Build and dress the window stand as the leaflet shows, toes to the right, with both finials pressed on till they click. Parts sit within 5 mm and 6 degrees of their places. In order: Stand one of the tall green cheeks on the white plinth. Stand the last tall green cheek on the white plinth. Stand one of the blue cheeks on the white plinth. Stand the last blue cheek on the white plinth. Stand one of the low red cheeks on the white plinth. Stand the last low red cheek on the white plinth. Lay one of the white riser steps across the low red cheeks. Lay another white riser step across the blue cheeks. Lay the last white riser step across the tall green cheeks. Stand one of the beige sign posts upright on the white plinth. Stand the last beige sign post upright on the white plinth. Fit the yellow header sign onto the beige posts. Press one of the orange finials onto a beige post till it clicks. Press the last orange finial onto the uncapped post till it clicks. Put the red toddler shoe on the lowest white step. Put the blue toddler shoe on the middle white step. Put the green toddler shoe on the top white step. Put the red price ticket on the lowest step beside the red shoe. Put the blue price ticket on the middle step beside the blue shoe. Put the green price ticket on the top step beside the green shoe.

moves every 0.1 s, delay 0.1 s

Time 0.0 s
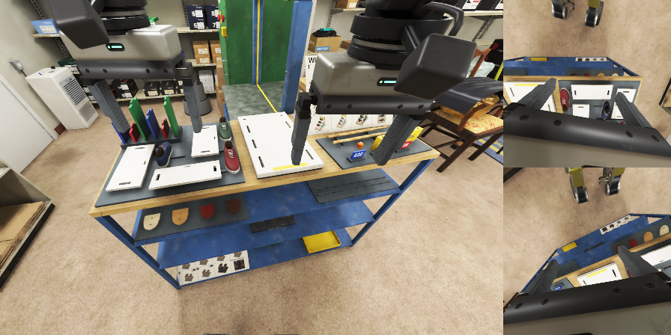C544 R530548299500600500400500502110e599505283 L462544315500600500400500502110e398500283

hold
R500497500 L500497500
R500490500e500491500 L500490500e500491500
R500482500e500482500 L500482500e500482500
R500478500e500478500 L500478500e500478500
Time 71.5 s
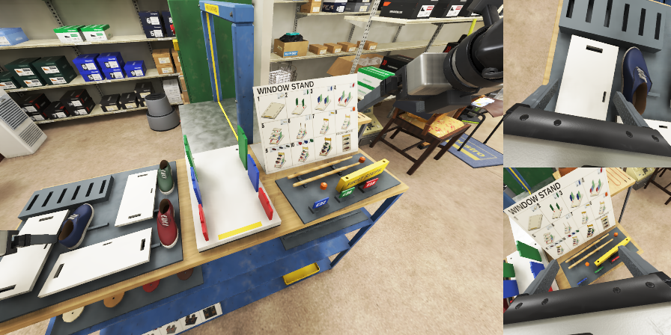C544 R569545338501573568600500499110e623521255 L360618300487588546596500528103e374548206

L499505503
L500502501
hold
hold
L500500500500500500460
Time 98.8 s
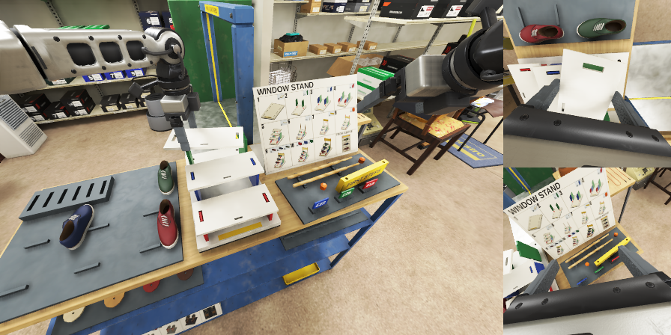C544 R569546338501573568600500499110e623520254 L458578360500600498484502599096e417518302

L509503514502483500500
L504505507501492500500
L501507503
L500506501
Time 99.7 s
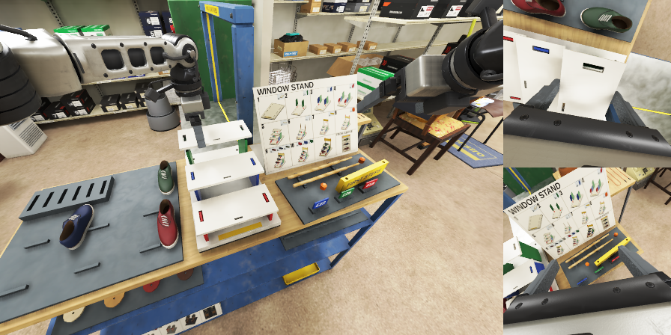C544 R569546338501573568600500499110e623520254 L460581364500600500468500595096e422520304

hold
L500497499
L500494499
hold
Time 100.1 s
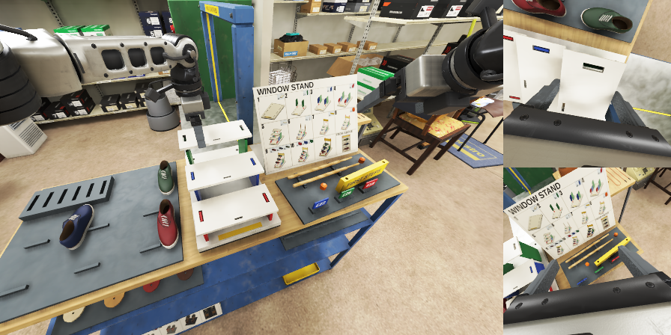C544 R569546338501573568600500499110e623520254 L460580364500600500468500595096e421520304

L500498500
hold
hold
L500501500
L500503500
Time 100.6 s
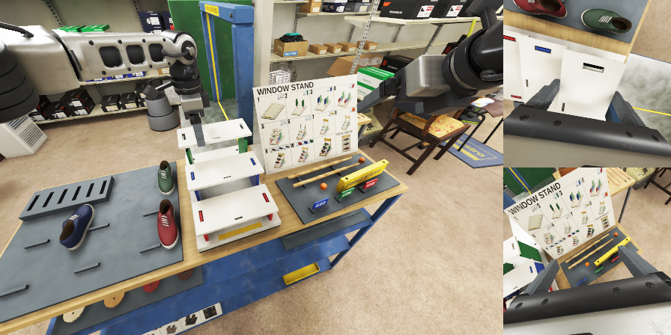C544 R569546338501573568600500499110e623520254 L460580364500600500468500595096e421520304

L500505500
L500505500
L500505500
L500506500
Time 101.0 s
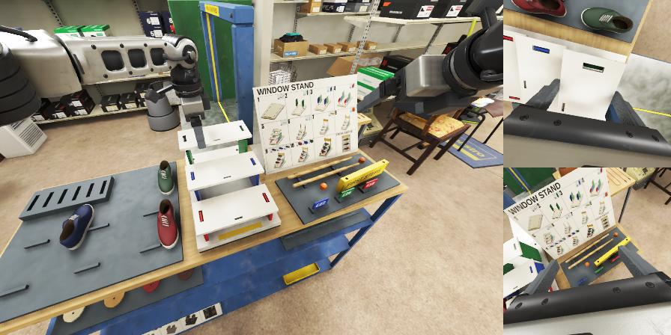C544 R569546338501573568600500499110e623520254 L460582364500600500468500595096e421521304

L500506500
L500504500
hold
L500501500500499500500
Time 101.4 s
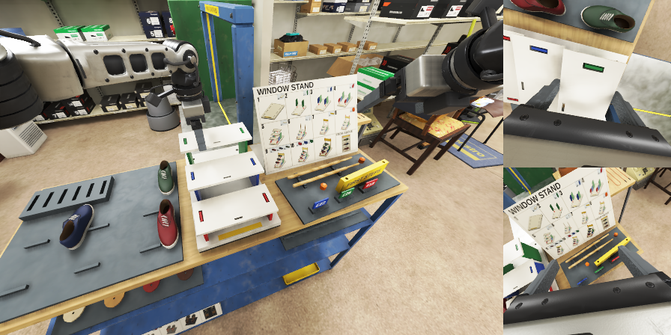C544 R569546338501573568600500499110e623520254 L460583364500600500468500595096e421521304

hold
hold
L500501500500500500510
L500501500500500500509
hold
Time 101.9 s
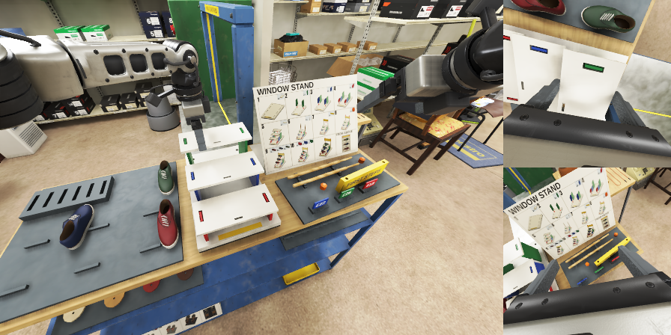C544 R569546338501573568600500499110e623520254 L460584364500600500467500595106e421522304

hold
L499497500
L499493500
L499490499501503500500
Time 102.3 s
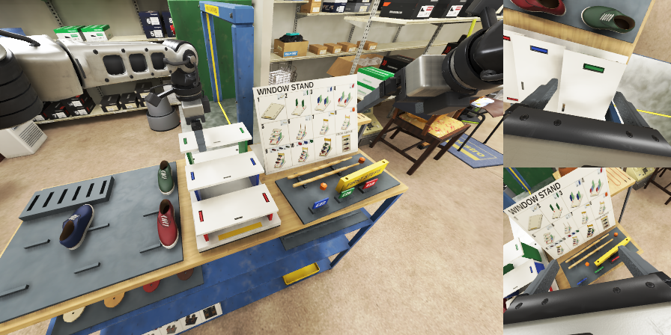C544 R569546338501573568600500499110e623520254 L460582364500600500467500594105e421521304

L497489497503507500500
L492487494505514501506e483487490
L487483491507523501500
L484481487509529502500
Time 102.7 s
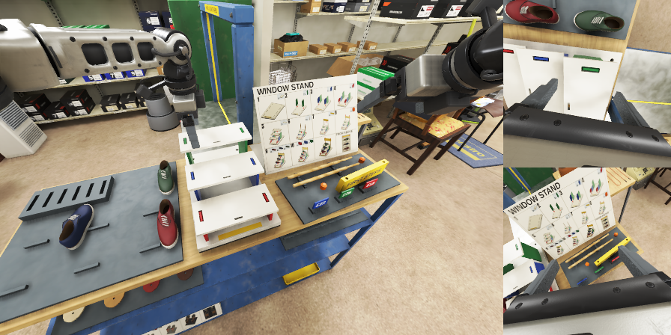C544 R569546338501573568600500499110e623520254 L456576362500600507489493599105e414516300

L483481486510532504500
L482481485511533506500
L482480485511533507500
L482480486511532508500
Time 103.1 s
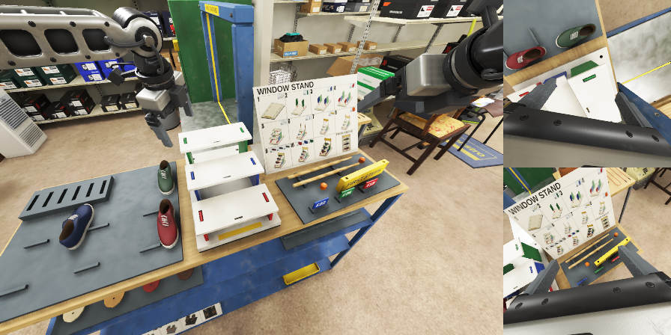C544 R569546338501573568600500499110e623520254 L449567355500597524538478590110e399512290

L482480486510532509500
L482480485510531511500
L483479485511530512500e477496472
L483479485512529513500
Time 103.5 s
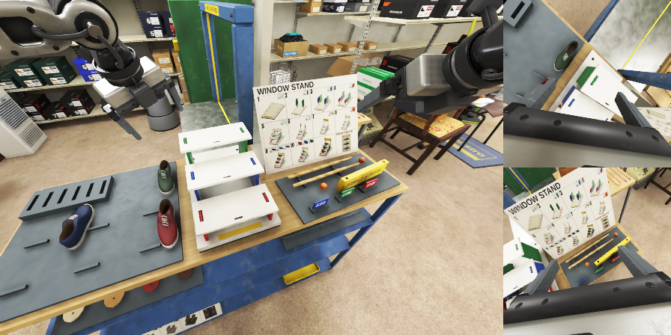C544 R569546338501573568600500499110e623520254 L441558349501592540578474557110e387511278

L482479485512529515500
L482479485511528516500
L482480486511526516500
L485484488509521515500
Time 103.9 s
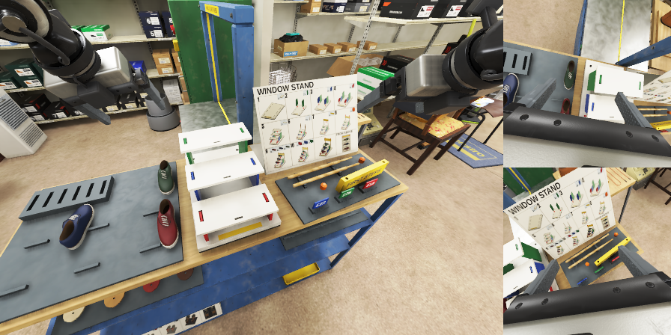C544 R569546338501573568600500499110e623520254 L433549342501583556598489514110e378514265

L490488491507515511500
L494493495504509507500
L497497498
L500499499500501501500
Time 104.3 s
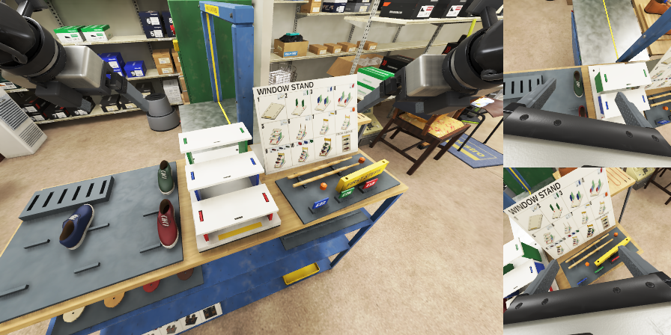C544 R569546338501573568600500499110e623520254 L430546340501579562600500498110e375516260

L500500500
hold
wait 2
B500500501
B500500507
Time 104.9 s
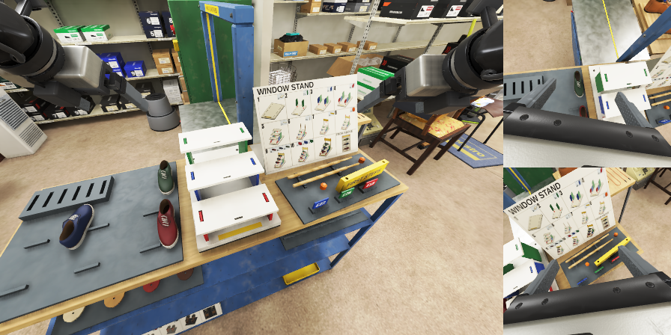C544 R569546338501573568600500499110e623520254 L430546340501579562600500498110e375517260

B500500519
B500500533
R499500500 B500500545
L499500499 B500500555
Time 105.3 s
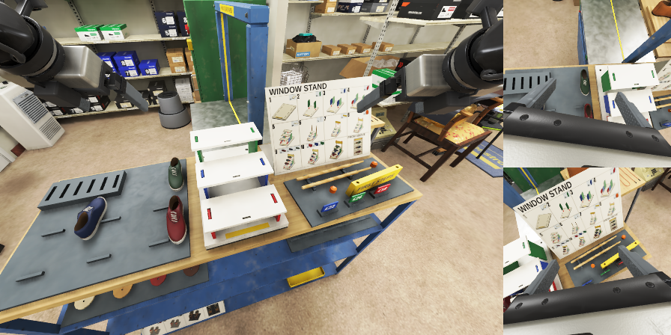C544 R569546338501573568600500499110e623520254 L430546340501579562600500498110e375516260

R499500501 L499500499 B500500564
B500500570
R499500500 B500500573
B500500573
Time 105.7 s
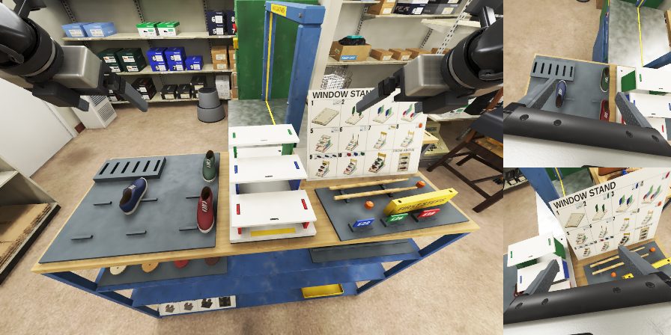C544 R569546338501573568600500499110e623520255 L429546339501579562600500498110e375517260

B500500571
B500500566
B500500559
B500500550
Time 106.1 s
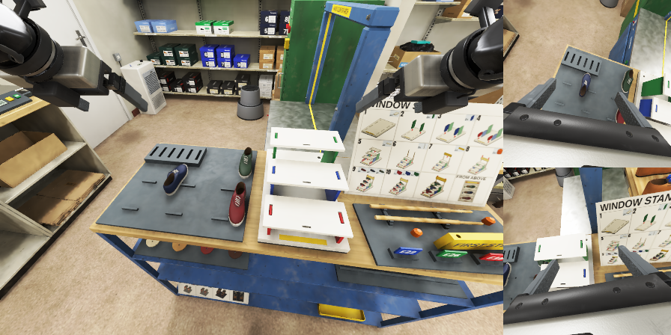C544 R569546338501573568600500499110e623520255 L429546339501579562600500498110e375517260

B500500539
R501500500 B500500526
L501500501 B500500512
R502500499 L502500501
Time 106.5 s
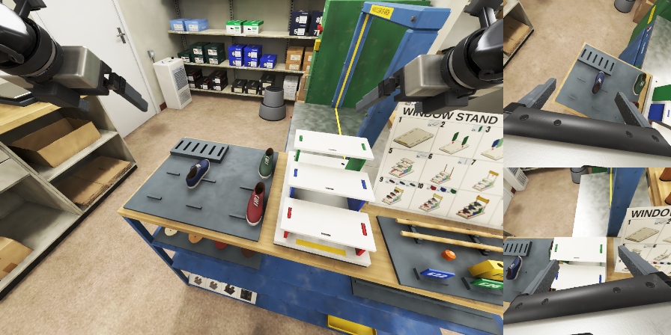C544 R569546338501573568600500499110e623520255 L430546340501579562600500498110e375517260

hold
hold
hold
R507506496498503504460 L509503503499504500500
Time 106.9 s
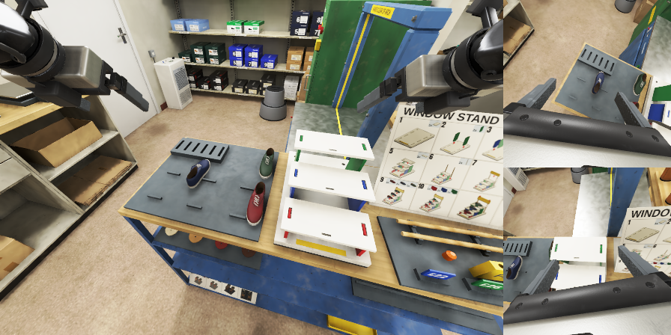C544 R570546338501573568600500499110e623520254 L430546340501579562600500498110e375516260

R516513492496506510460 L521506506498508500500
R527522486493510516460 L536509510497513500500
R535528482491514520460 L546511513497518500500
R539531480489517522471 L552513514498520500500
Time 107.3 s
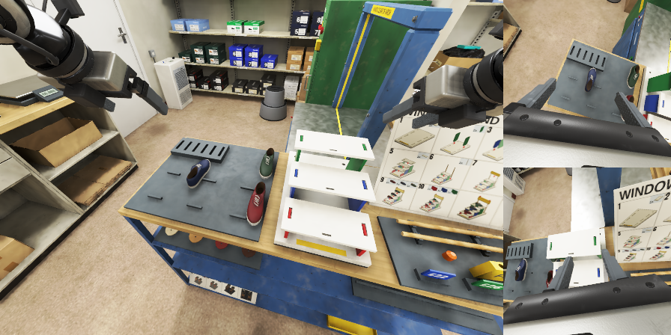C544 R580555332493578562596521483030e627529243 L444549344512581557598500479110e380514269

R540533479487518523500 L555514515498521499500e522493531
R539533478486518523500 L555514516499522498500e525495531
R539533478485518522500 L555514515500522498500
R539533478484519521500 L555514515502522497500
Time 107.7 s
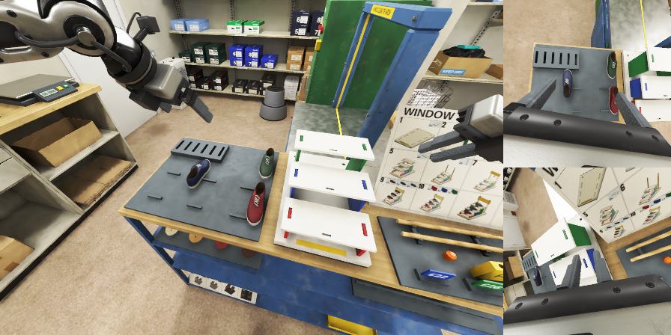C544 R598569322480585548575545451024e628538228 L468556350531582548586498449110e391512283

R540532478484519520500 L556513516503522496500
R540532478483519519500e498508488 L556513516504522496500
R541532478482519518500 L555513515505521496500
R541531479482520517500 L552512515506520495500
